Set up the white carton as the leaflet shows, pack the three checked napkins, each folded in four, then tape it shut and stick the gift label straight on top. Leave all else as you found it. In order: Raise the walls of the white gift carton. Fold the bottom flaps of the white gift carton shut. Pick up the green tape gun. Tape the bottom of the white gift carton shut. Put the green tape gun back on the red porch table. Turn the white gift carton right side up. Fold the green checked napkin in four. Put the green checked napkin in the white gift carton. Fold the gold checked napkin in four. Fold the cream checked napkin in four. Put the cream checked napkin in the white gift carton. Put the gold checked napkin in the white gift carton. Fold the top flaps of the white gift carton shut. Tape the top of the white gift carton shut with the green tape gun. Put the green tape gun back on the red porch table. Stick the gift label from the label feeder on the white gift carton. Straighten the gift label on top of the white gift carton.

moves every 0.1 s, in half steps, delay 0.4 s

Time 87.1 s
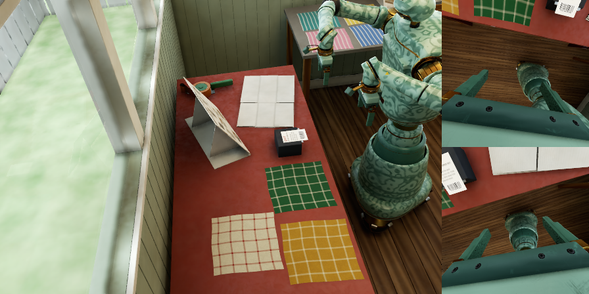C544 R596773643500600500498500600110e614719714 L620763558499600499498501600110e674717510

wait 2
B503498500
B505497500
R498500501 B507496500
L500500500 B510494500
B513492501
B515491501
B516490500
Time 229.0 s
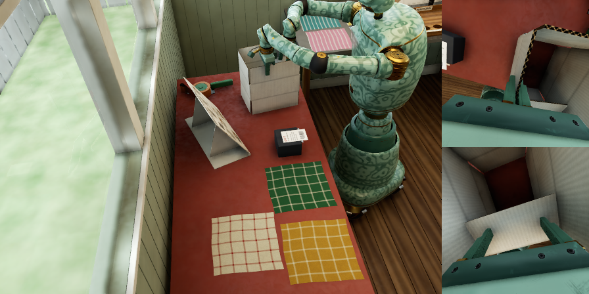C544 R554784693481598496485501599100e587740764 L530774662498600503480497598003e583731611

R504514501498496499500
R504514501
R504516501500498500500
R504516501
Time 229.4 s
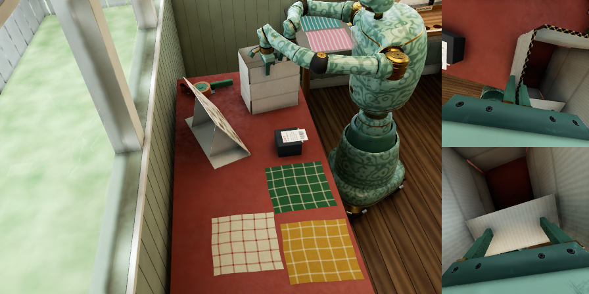C544 R555785693480598496483500599100e587740764 L531774662498600503480497598003e583731611

R504516501
R504516501499498498500
R504516501
R506514500500500500500
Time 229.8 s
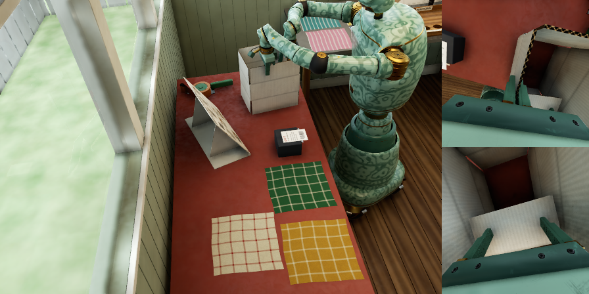C544 R555787694480598496481500598099e587742764 L531773662498600503480497598003e583731611

R510514501
R510514501
R510512501
R510512501
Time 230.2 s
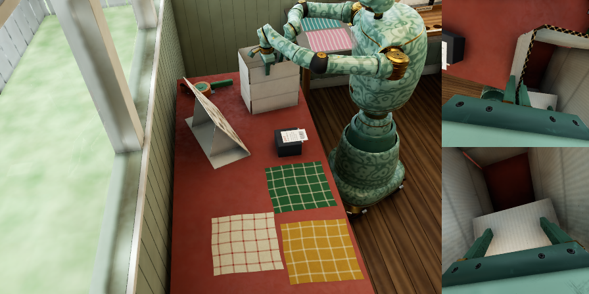C544 R555790694480598496480500598100e587744765 L531774662498600503480497598003e583731611

R508514500501498498500
R508512500502498499500
R508508500
hold
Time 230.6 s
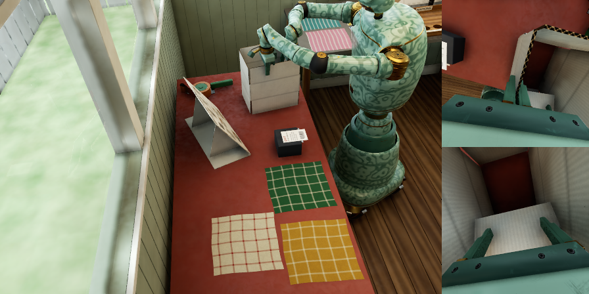C544 R557792694480598497480499598100e588745765 L531774662498600503481497598003e583731611

hold
hold
R500494500
R498486499
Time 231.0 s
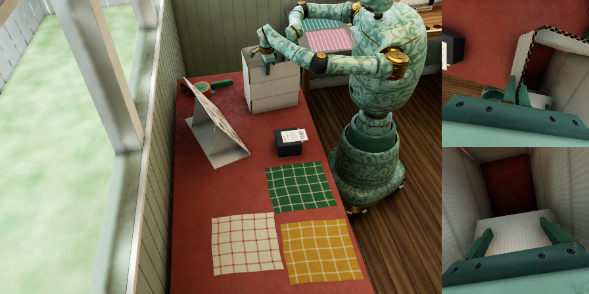C544 R558793694480598497480499598100e588746765 L531774662498600503481497598003e583731611

R494480498500500500500
R492478498
R494478498498500499500
R494476498498500499490
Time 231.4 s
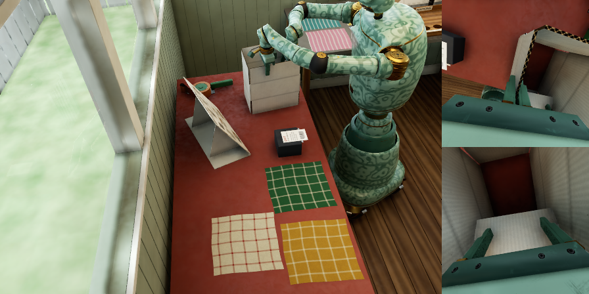C544 R557793694480598497480499598100e588745765 L531774662498600503481497598003e583731611

R496470499
R498462501502500501489
R499458502 L500498500
R499458502500500500490
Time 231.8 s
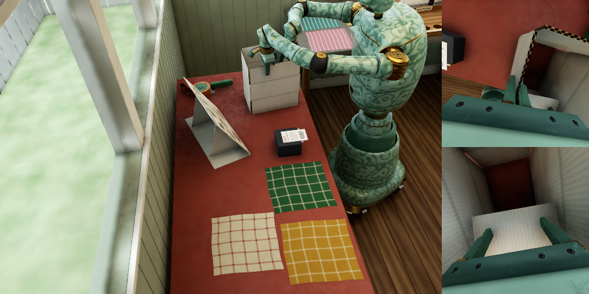C544 R556788694481598496480500598100e587742765 L531774662498600503481497598003e583731611

R499458502
R498458501498500501490
R490454506493500504500
R485448510490502507491e510492517
